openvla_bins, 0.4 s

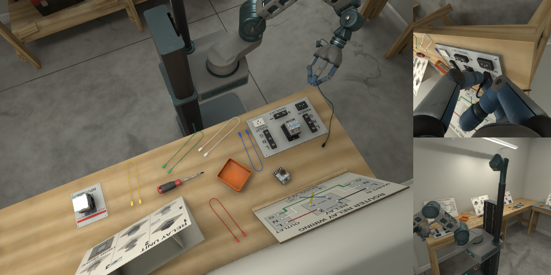R 457 -243 1190, -39 79 47, 82 53 -21, 2, tips 0 -9 158, -24 0 99, 0 12 158, -126 0 136. Base. Camera 1996, -7 -38 -92

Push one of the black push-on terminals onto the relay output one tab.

128 128 128 128 128 128 0 128 128 128 128 128 128 128 128 128 128 128 128 128 128 128
